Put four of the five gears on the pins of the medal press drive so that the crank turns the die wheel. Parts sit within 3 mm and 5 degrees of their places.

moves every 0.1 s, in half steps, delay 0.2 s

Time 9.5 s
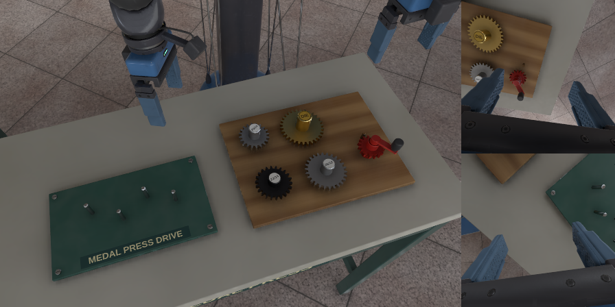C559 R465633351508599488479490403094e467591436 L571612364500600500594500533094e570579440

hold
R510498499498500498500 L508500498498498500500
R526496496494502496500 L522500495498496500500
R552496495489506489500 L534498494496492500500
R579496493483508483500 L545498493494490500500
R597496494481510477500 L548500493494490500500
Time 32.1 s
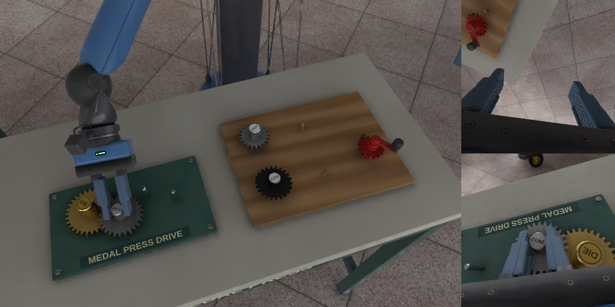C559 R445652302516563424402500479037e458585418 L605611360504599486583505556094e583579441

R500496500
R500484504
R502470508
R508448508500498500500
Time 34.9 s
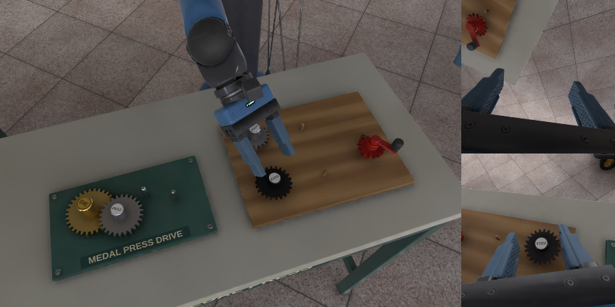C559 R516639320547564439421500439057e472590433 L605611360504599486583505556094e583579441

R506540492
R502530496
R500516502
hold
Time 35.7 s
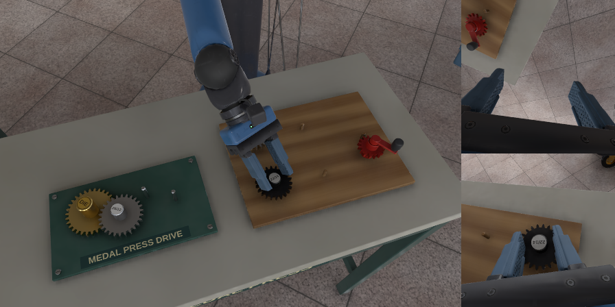C559 R518648318547564439421499438041e473589429 L605611360504599486583505556094e583579441

hold
R500498500500500500472
hold
R500496500
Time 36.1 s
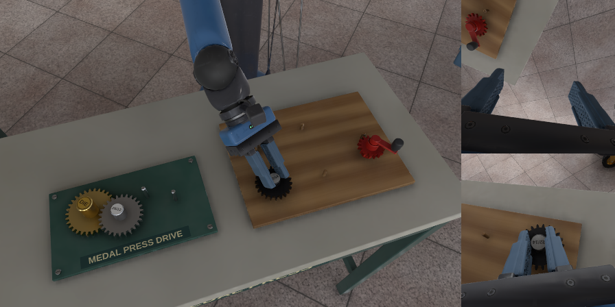C559 R517648318547564439421499438023e473589429 L605611360504599486583505556094e583579441

R500484500
R498466500
R486448499500504500500
R466438498498508500500
R436448496498516500500
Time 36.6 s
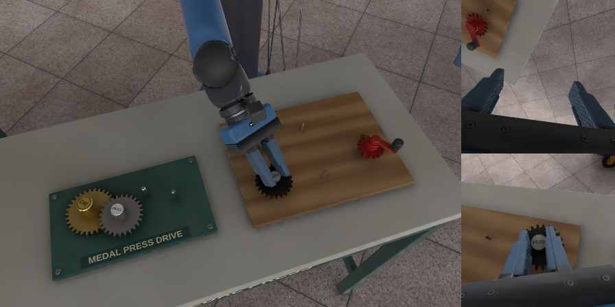C559 R517644318547564440421500438023e473590431 L605612360504599486583505556094e583579441

R412466495500522498500
R400480494500524498500
R396488492498524500500
R396494492498524500500
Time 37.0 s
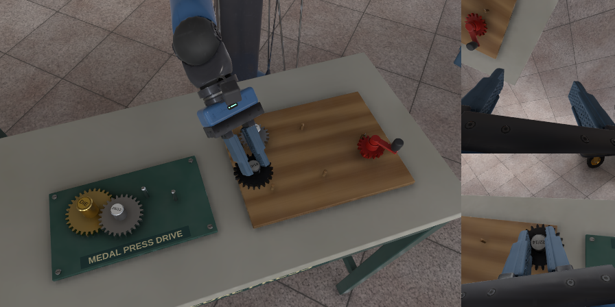C559 R501634317539564434414500449023e470591436 L605611360504599486583505556094e583579441

R396496494500524500500
R398500496500526500500
R398502494500526502500
R402504494500522502500
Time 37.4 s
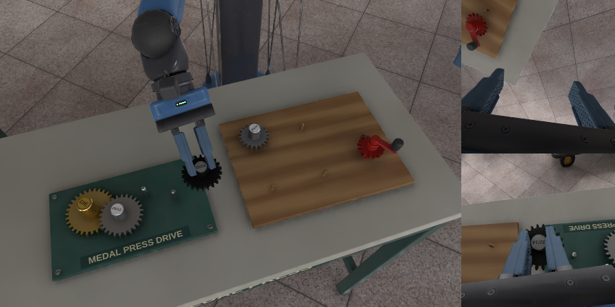C559 R478634315526564428406500466023e467591438 L605611360504599486583505556094e583579441

R414504495498520500500
R438508498498516500500
R462510500500510500500
R484506499
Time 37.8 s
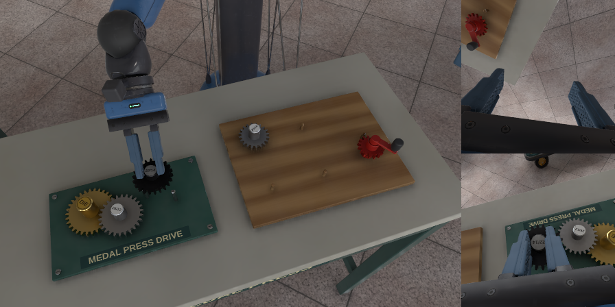C559 R458635314514563424402500482023e465591437 L605611360504599486583505556094e583579441

R496500500
hold
hold
R502504502502500500500
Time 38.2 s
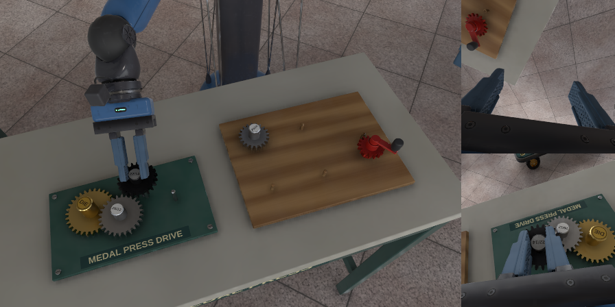C559 R454637313511564424401500485023e465591436 L605611360504599486583505556094e583579441

R502510504
R500516504502498502500
R500520502
R500524500
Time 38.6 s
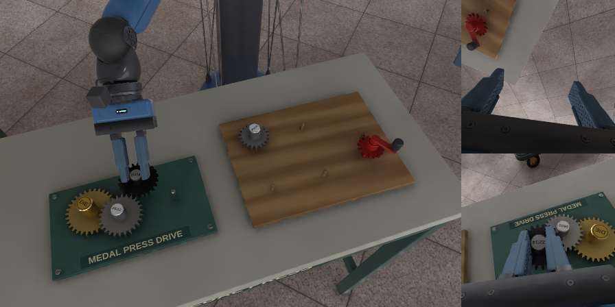C559 R455639314511565425401500485023e465591436 L605611360504599486583505556094e583579441

R500532502
R500532502
R500524502
R500516502
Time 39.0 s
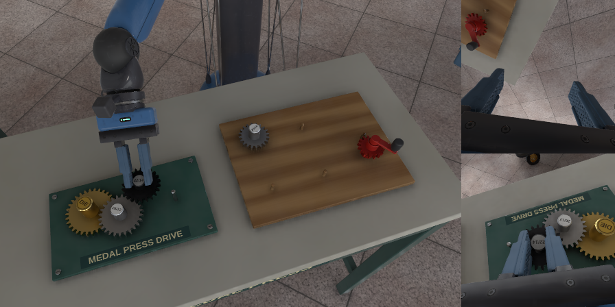C559 R455645314511565425401499484023e464590434 L605611360504599486583505556094e583579441

R500510502
R500504500
hold
hold
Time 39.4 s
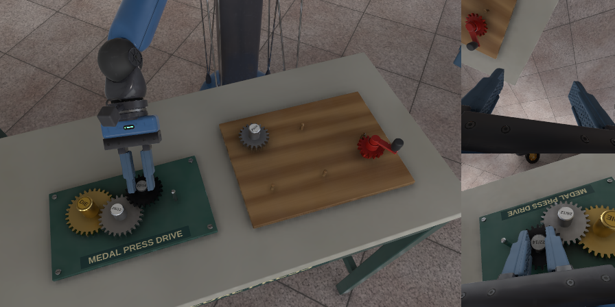C559 R455649314511565425401499484023e464590434 L605611360504599486583505556094e583579441

R498498500500500500517
hold
hold
hold
R500500502
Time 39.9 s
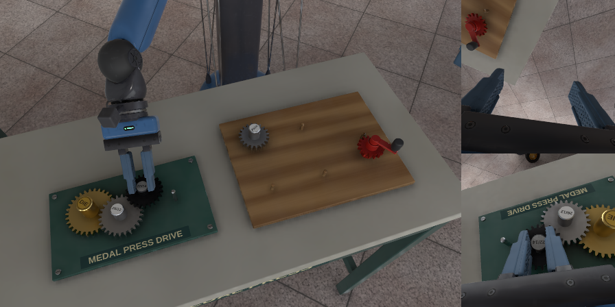C559 R455649314511565425401499484030e464590433 L605611360504599486583505556094e583579441

hold
R502498502
R500486504
R502470508
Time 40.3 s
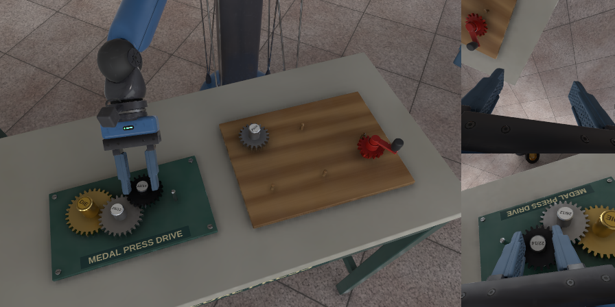C559 R455649314511565425401499484040e464590434 L605611360504599486583505556094e583579441

R515448511500498500500
R535436514500494500518
R563446518498486500500
R591468521498480498500
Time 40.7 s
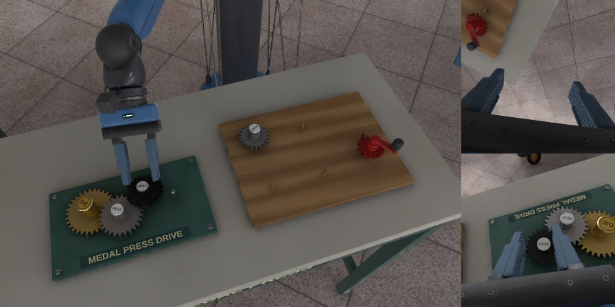C559 R458639316513565425402499482040e466591438 L605611360504599486583505556094e583579441

R603482520500476498500
R605490520500476500500
R605496522498476500500
R605500524498476498500
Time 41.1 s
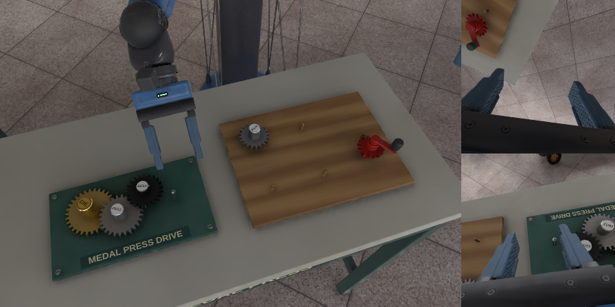C559 R480634321525565428406499466058e468592443 L605611360504599486583505556094e583579441

R605500524500476498500
R605498524500476500500
R605498522500478500500
R605500522500478498500
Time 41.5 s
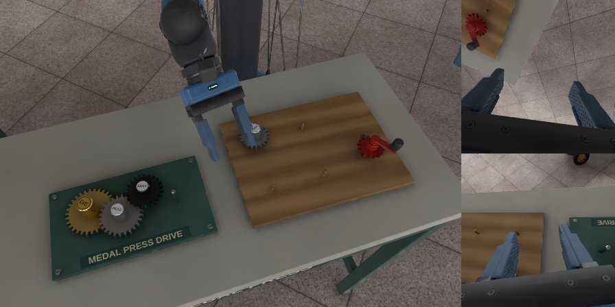C559 R503634326538564433413499450058e469592444 L605611360504599486583505556094e583579441

R605500524500476498500
R603500524500476498500
R603500524500476498500
R603498524498476498500
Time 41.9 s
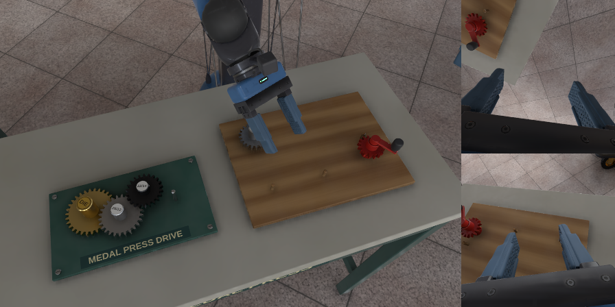C559 R527634331549564441423499436058e472592441 L605611360504599486583505556094e583579441

R605500526498476498500
R603498524500478498500
R597500524500478500500
R587500521500480500500
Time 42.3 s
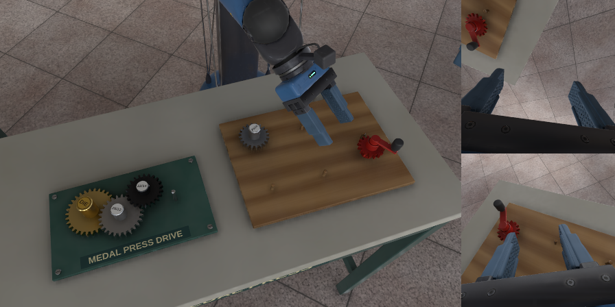C559 R550634337559563450436500423058e477590436 L605611360504599486583505556094e583579441

R565498516500484498500
R543498511500490498500
R520498507
R504498502500498500500
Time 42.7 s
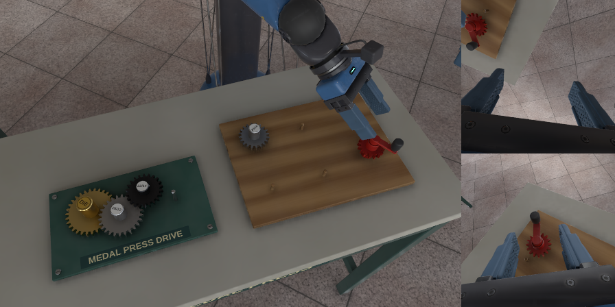C559 R565634340565563457445500416058e482589431 L605612360504599486583505556094e583579441

R498500502
hold
R500502500500500500484
R504516496
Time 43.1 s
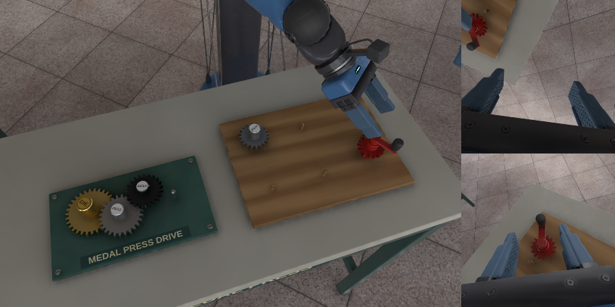C559 R566634341565563458446500416058e483589431 L605611360504599486583505556094e583579441

R508532492
R513546491
R513554491
R506548494
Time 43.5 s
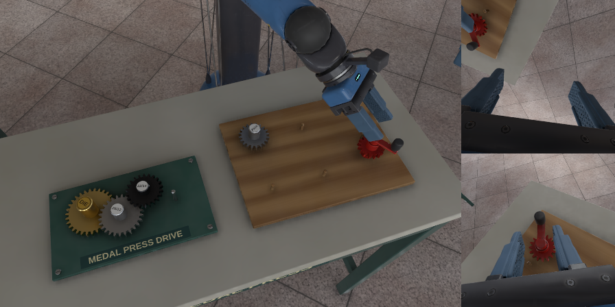C559 R568640339565563458446500416042e485588428 L605611360504599486583505556094e583579441

R502534498
R500518502
hold
hold
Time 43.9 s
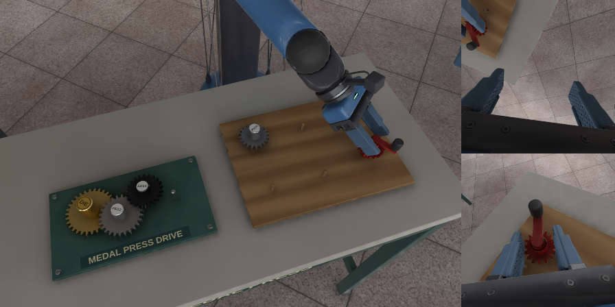C559 R569649338565563458446500416042e487586425 L605612360504599486583505556094e583579441

R500498500500500500460
R500500500500500500460
R500500500500500500460
hold
R500498500
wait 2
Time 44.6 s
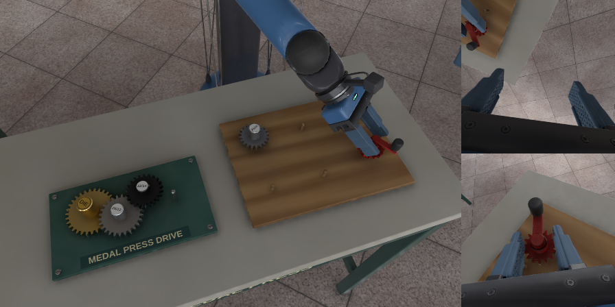C559 R569649338565563458446500416042e487586425 L605611360504599486583505556094e583579441

R500500500500500500464
hold
hold
R500496500
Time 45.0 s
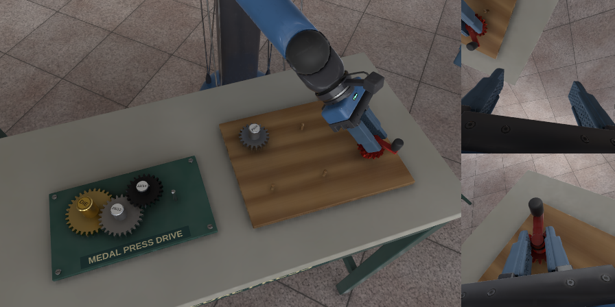C559 R569648338565563458446500416023e487586425 L605611360504599486583505556094e583579441

R500484500
R498466498500502498500
R482446495500504498500
R460438492500506500500
R433448484500510500500
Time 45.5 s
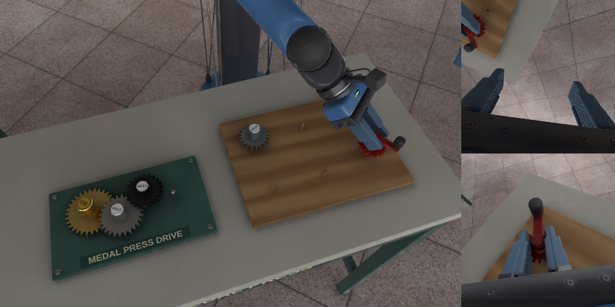C559 R568644338565563458445500416023e485587428 L605612360504599486583505556094e583579441

R409468477500514500500
R399482472498516500500
R397490472498516498500
R395496472500518498500
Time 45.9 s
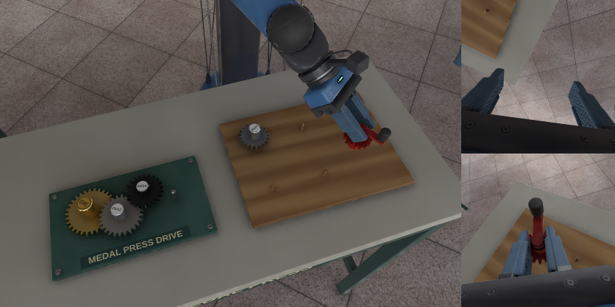C559 R552634334561563452438500421023e478590433 L605611360504599486583505556094e583579441

R395498472500518500500
R397498472500516502500
R397500474500516500500
R395498474498518500500
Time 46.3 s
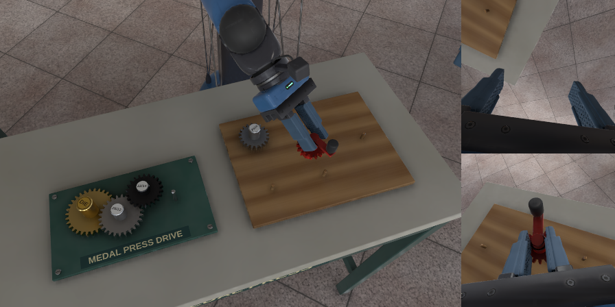C559 R528634328555563445429501430023e473591437 L605611360504599486583505556094e583579441

R395498474498518500500
R395498472500516500500
R395500472500516500500
R397500474500518500500
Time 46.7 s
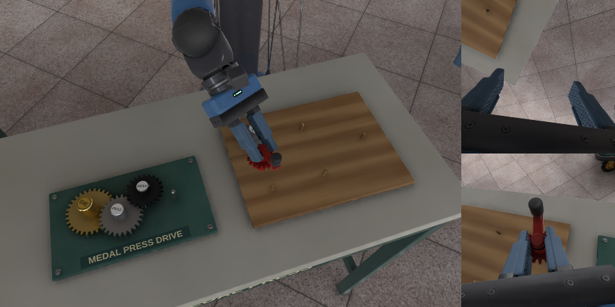C559 R505634322547563438420501440023e469591437 L605611360504599486583505556094e583579441

R397502474500518502500
R401502474500516502500
R411506479500514500500
R435510484498510500500
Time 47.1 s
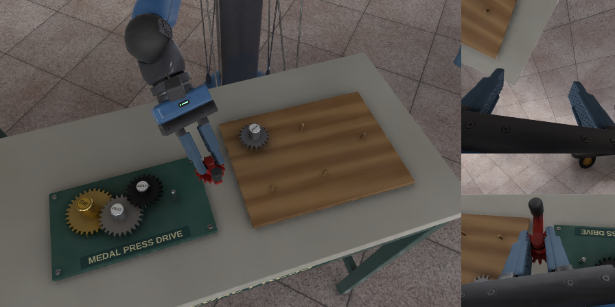C559 R482634315539563433413500450023e466590434 L605611360504599486583505556094e583579441

R461510490498506500500
R484506497500504500500
hold
hold
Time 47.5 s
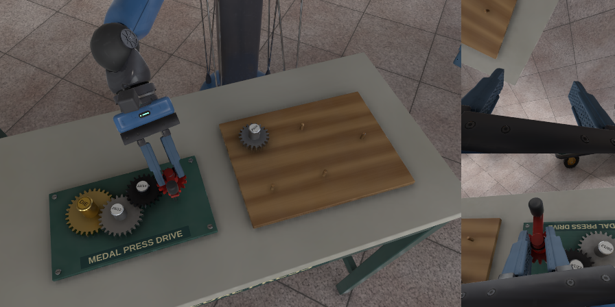C559 R469637312535563430410501456023e464590431 L605611360504599486583505556094e583579441

hold
R500504502
R500512502
R498518500
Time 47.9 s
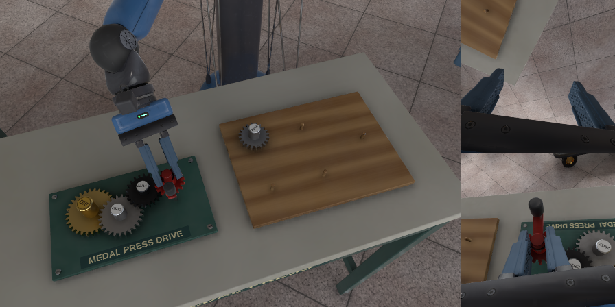C559 R469637312534563430410500456023e464590431 L605611360504599486583505556094e583579441

R500520500
R500526502
R500532502
R500530500
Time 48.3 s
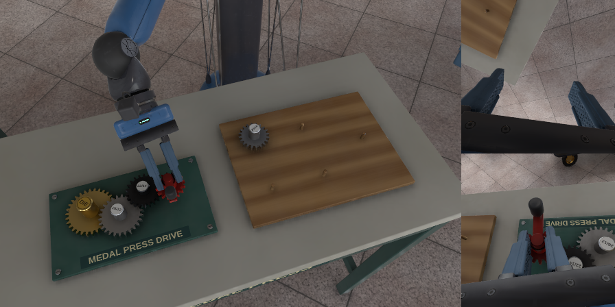C559 R469642312534563430410501456023e464590430 L605611360504599486583505556094e583579441

R500524502
R498518502
R498514500
R500506500
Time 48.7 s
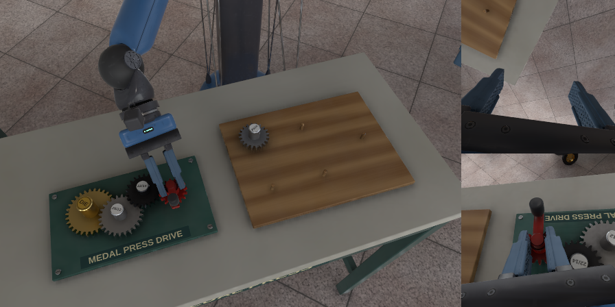C559 R469648312534563430410500456023e464589429 L605611360504599486583505556094e583579442

hold
hold
R498500500500498500517
hold
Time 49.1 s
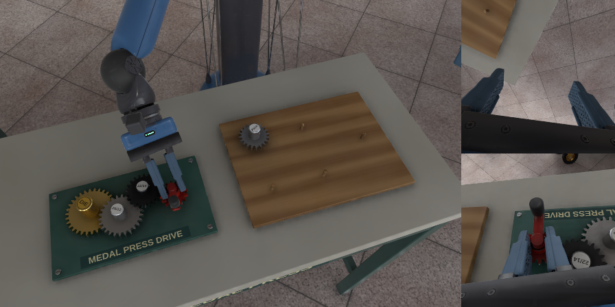C559 R470650312534563430410500456023e464589429 L605611360504599486583505556094e583579441

hold
hold
hold
hold
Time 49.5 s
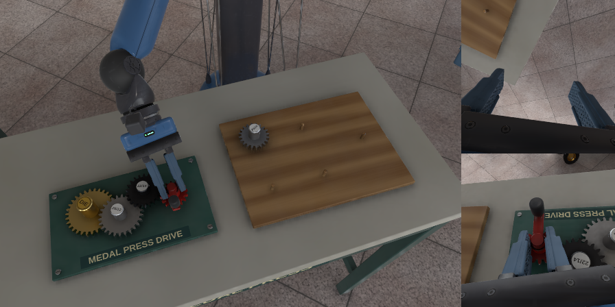C559 R469649312535563430410500456033e464589428 L605611360504599486583505556094e583579441

R500492502
R500478506
R498458508
R495434510
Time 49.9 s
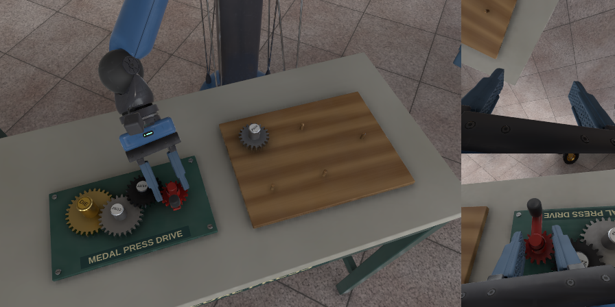C559 R469648312535563430410500456040e464589429 L605611360504599486583505556094e583579441

R485418511500504500540
R471414516500508500500
R454428525500510500500
R440450533500514500500
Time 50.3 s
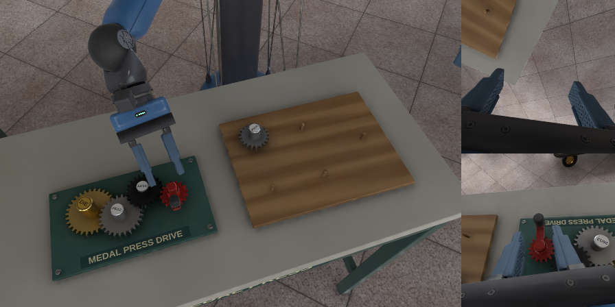C559 R467633315533563430409500458041e464591435 L605611360504599486583505556094e583579441

R442472533500514500500
R456490526500510500500
R473498512500506500500
hold
